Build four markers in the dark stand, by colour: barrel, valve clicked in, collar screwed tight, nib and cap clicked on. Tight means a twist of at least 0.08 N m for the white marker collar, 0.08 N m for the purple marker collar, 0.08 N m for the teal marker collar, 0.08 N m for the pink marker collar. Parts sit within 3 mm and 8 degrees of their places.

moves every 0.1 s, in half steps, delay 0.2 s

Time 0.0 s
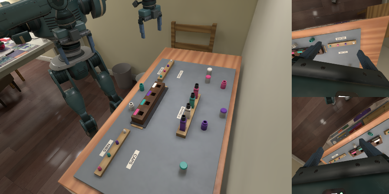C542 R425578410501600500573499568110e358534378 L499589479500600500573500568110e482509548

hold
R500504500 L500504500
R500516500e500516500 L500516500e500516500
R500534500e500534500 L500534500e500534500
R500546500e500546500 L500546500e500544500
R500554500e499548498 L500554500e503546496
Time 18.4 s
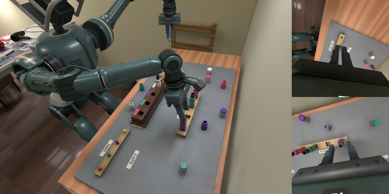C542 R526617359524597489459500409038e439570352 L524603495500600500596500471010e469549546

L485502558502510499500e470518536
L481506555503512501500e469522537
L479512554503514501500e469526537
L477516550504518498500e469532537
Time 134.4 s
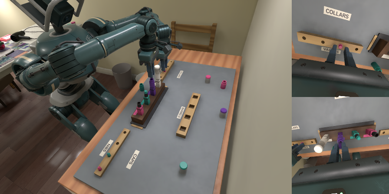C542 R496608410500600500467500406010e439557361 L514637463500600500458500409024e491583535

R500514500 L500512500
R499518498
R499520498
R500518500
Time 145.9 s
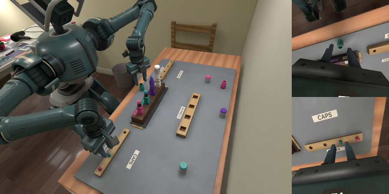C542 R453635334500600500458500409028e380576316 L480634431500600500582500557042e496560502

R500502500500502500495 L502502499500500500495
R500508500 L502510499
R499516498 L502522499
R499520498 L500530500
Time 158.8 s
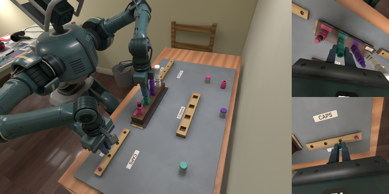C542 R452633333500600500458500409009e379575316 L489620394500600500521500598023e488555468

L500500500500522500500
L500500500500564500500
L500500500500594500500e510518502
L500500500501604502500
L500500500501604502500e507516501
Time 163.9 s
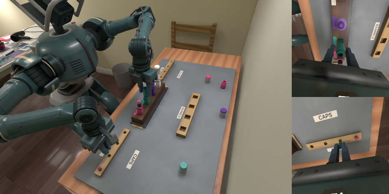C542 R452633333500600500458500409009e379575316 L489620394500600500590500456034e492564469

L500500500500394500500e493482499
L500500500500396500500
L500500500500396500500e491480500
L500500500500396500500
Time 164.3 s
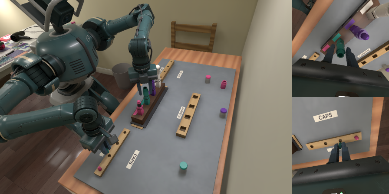C542 R453633333500600500458500409009e379575316 L489620394500600500595500532034e491560469

L500498500500396500500
L500500500500396500500e490480498
L500500500500420500500
L500500500502460499500
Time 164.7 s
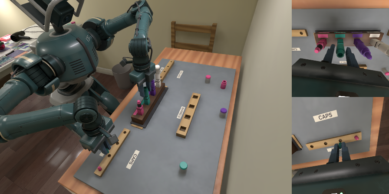C542 R453633333500600500458500409009e379575316 L489620394500600500546500589034e489556469

hold
hold
L500500500498500501478
hold
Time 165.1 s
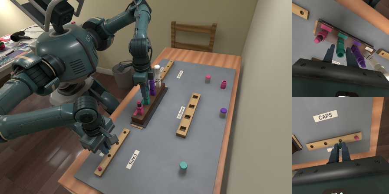C542 R453633333500600500458500409009e379575316 L489620394500600501521499598034e488555468

L500500500500500500500
hold
hold
hold
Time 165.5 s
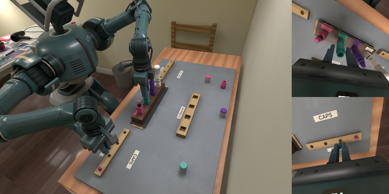C542 R453633333500600500458500409009e379575316 L489620394500600500521500598031e488555468

hold
hold
L500500500500524500500
L500500500500564500500
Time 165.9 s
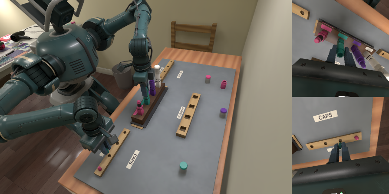C542 R452633333500600500458500409009e379575316 L489620394500600500521500598023e488555468

L500500500500592500500e508514503
L500500500500604500500
L500500500500604500500
L500500500500604500500e507516501
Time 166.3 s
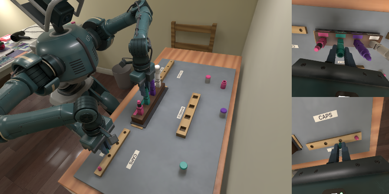C542 R452632333500600500458500409009e379575316 L489620394500600500571500570023e490559469

L500500500501604502500
L500500500501606502500e505514502
L500500500501604502500
L500500500498606501500
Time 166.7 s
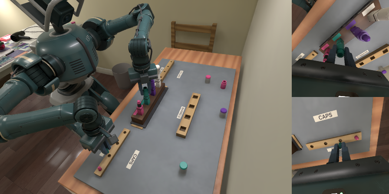C542 R453633333500600500458500409009e379575316 L489620394500600501600500501023e491562469

L500500500498604501500e505514502
L498500501501606502500
L498500501501606502500
L498500501501604502500e504512498
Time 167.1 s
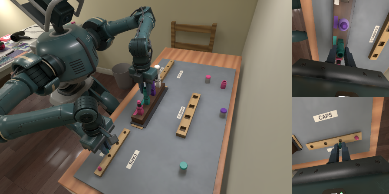C542 R452633333500600500458500409009e379575316 L489620394500600500573500431023e493566469

L498502501501604502500
L498500501500604500500
L500500500501606502500e502510499
L500500500501606502500
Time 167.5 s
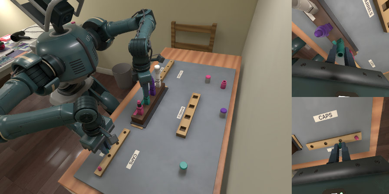C542 R453633333500600500458500409009e379575316 L489620394501600500505500400023e493569469

L500500500501606502500
L498500501501606502500e502510499
L498500501501604502500
L498500501500604500500
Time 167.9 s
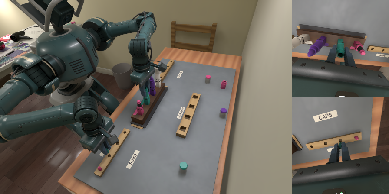C542 R453633333500600500458500409009e379575316 L489621394500600500434500425023e494571469

L500500500501582502500e501508497
L501500502501542502500
hold
hold
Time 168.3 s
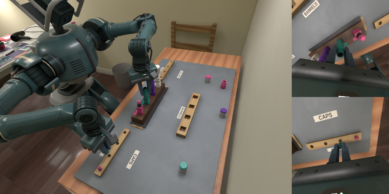C542 R453632333500600500458500409009e379575316 L489621394500600500404500471023e494572469

hold
L500500500502500499511
hold
hold
hold
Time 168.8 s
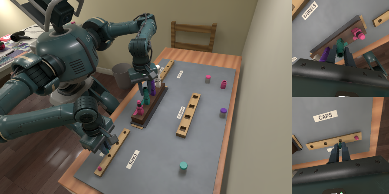C542 R453633333500600500458500409009e379575316 L489621394500600500404500472029e494572469

L500500500500476500500
L500500500500436500500
L500500500500408500500e498490501
L500500500500396500500
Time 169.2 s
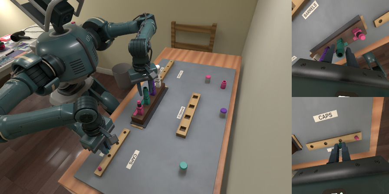C542 R453633333500600500458500409009e379575316 L489621394500600501408501460034e494572468

L500500500500394500500e497484504
L500500500499396498500
L500498500499396498500
L500500500500394500500e497488499
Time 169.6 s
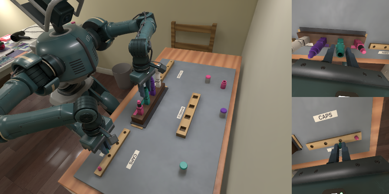C542 R453633333500600500458500409009e379575316 L489621394500600500452500412034e494570469

L500500500500394500500
L500500500502396499500
L498500501502396499500e496488500
L500500500500394500500
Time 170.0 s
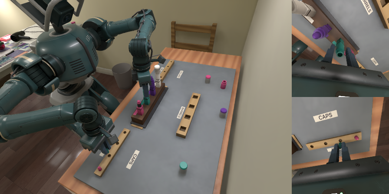C542 R452633333500600500458500409009e379575316 L489621394500600500535500406034e493567469

L500500500499396498500e495482503
L500500500500396500500
L500500500500396500500
L500500500500394500500e494482501
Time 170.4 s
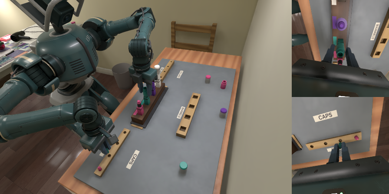C542 R453633333500600500458500409009e379575316 L489621394500600500586500448034e492565469

L500500500500396500500
L500498500500396500500
L500500500502394499500e492482502
L500500500502396499500
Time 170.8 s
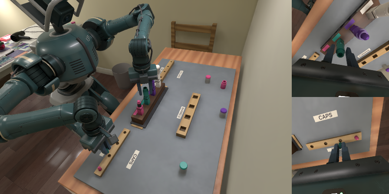C542 R453632333500600500458500409009e379575316 L489620394500600500598500522034e491561469

L500500500499396498500e490478498
L500500500499396498500
L500500500500418500500
L500500500500458500500
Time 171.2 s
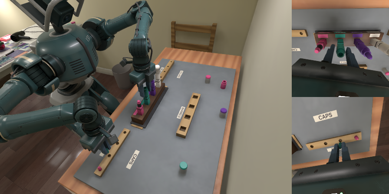C542 R453633333500600500458500409009e379575316 L489621394500600500547500588034e489557469

hold
hold
L500500500500500500478
hold
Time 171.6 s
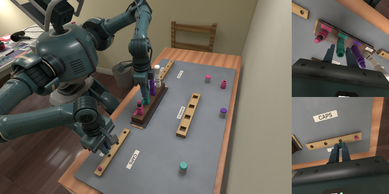C542 R452633333500600500458500409009e379575316 L489620394500600500520500598034e489556468

hold
hold
hold
hold
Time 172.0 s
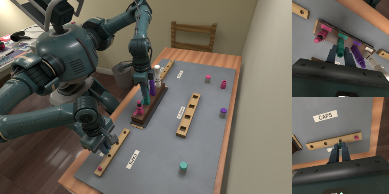C542 R453633333500600500458500409009e379575316 L489620394500600500520500598023e489556468

L500500500500524500500
L500500500500564500500e504508500
L500500500501594502500
L500500500501602502500e507516501
L500502500501604502500
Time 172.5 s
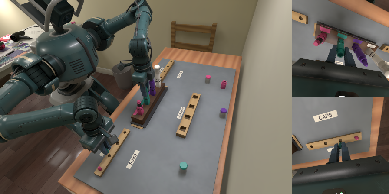C542 R453632333500600500458500409009e379575316 L489620394501600500549500587023e490558469

L498500501500606500500
L498500501500604500500e507516501
L500500500501604502500
L500502500501604502500e504514500
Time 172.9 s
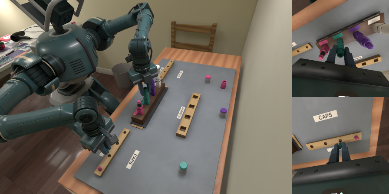C542 R452633333500600500458500409009e379575316 L489621394501600500592499538023e491561469

L500502500501606502500
L498500501501606502500
L500500500501606502500e504514500
L500502500501604502500
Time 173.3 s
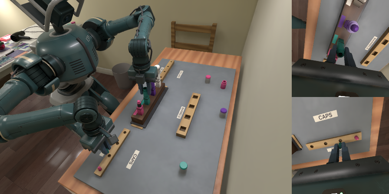C542 R452633334500600500458500409009e379575316 L489621394501600500593499464023e492564469

L498502501501604502500
L499502503501604502500e504510503
L499502503501604502500
L500500500501604502500
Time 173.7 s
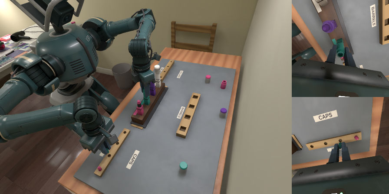C542 R453633333500600500458500409009e379575316 L489621394500600500533500406023e493568469

L500500500501606502500e502510499
L500502500500606500500
L498502501500606500500
L500502500500606500500e502510499
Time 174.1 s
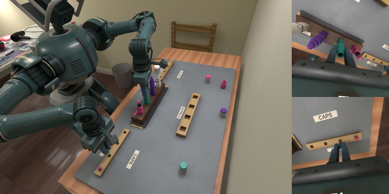C542 R453633333500600500458500409009e379575316 L489621394500600500459500409023e494570469

L500502500500608500500
L500500500500584500500
L500500500500544500500
hold
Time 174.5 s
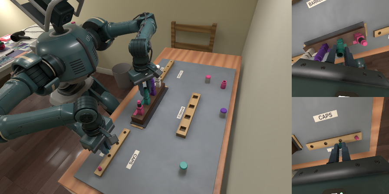C542 R452633334500600500458500409009e379575316 L489621394500600500408500461025e494573469

hold
L500500500500502500513
hold
hold
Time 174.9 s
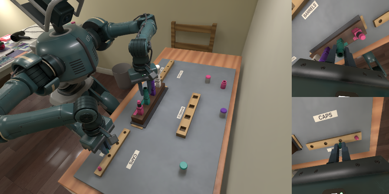C542 R453633333500600500458500409009e379575316 L489621394500600500404500471024e494573469

hold
L500500500500494500500
L500500500500460500500
L500500500500422500500e497488499
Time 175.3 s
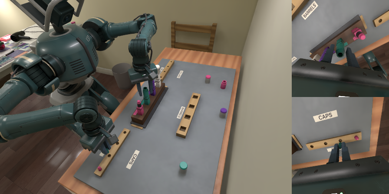C542 R453633333500600500458500409009e379575316 L489621394500600500404500471037e494573469

L500500500502404499500
L500500500500400500500
L500500500500402500500e498490501
L500500500500402500500
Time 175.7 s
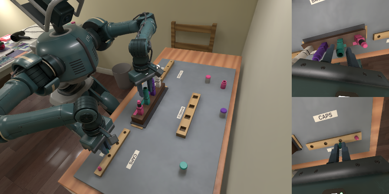C542 R452633333500600500458500409009e379575316 L489621394500600501434501425037e494571469

L500500500502400499500
L500500500502400499500e496484500
L500500500499400498500
R501498502 L500496500499408498500
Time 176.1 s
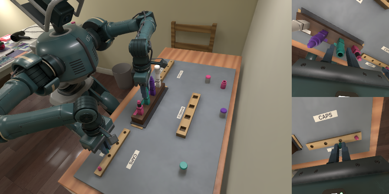C542 R452632333500600500458500409009e379575316 L489621394500600501491501400037e494570469

R509492515500502500500 L500484500500440500500
R520482533 L500466500
R532468555500502500500 L500452500500496500500
R544456570500504500500 L507448501500500500505
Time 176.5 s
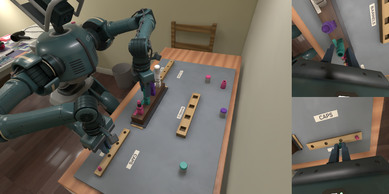C542 R454631336500600500457500410009e382574317 L489619394500600500551500414037e493566469

R550452583e573460524 L528448509503506496500e490470502
R553450586500504500500e576456531 L552454518505510491500
R553450586500504500500e577458537 L579468527508514485500
R553450586 L601488532509518481500
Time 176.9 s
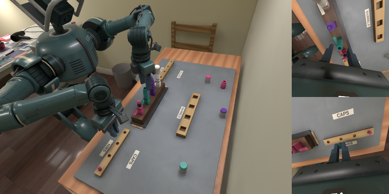C542 R463622351500600500456500410009e397566321 L492608395502600502549500413042e491560469

R554452587500502500500 L609510535508520479500
R552454588500504500500 L606528534506520480500
R553458590502504499500 L606536533503518479500
R555466589502504499500 L605536531503518479500e513514523
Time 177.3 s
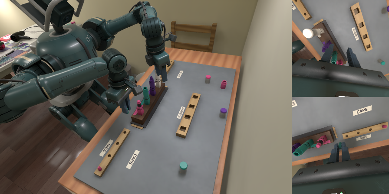C542 R473613367499600500454499411009e409561328 L510606401514599506539500408042e492560472

R555472589499504498500 L606536533503518479500
R549480581499504498500 L605534531503520479500
R534500559 L605534531502520477500
R518520529 L602534530502518477500
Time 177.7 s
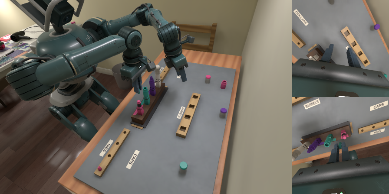C542 R484605386499600500451500413009e424555342 L533613408529595506526498404042e495564477

R506518508 L604534529503518479500
L604534529503518479500e507522510
L605534531503518479500
R500500500 L602532530502518477500
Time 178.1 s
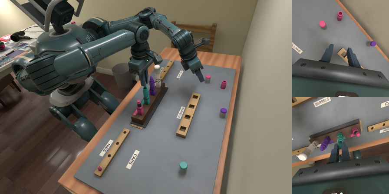C542 R489607395500600500450500413009e430556348 L555621415545589503512497401042e497570480

L599532527501518479500
L593528525502518481500
L572522517501514484500
L547516511501508488500
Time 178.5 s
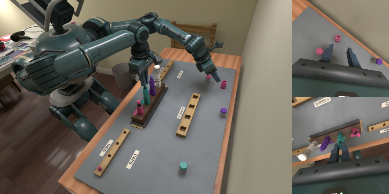C542 R489607395500600500450500413009e430556348 L580628422559581498497499400042e499579480

L521506503499504494500
hold
hold
hold
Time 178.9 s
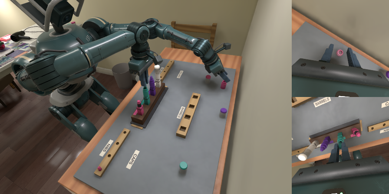C542 R489607395500600500450500413009e430556348 L588631424564577495491501400042e499582479

hold
hold
L501500497
hold
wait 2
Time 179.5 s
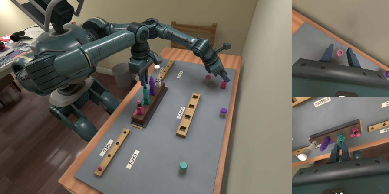C542 R489607395500600500450500413009e430556348 L588631424564576495491500400042e499582479

R498506501 L496512500500500500495
R498510501 L492524497
R500512500 L495536498
R499512498 L497540499
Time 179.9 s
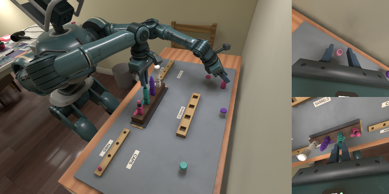C542 R489608395500600500450500413009e430556348 L587634424564576495491500400037e499583479

R499514498 L498540501
R500518500 L500534500500500500476
R500518500 L500520500
R500518500 L500506500
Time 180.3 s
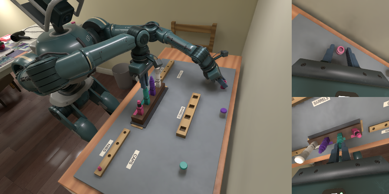C542 R489611395500600500450500413009e430557347 L587642424564576495491500400028e499587479

R500524500
R500530500
R500532500
L502502499
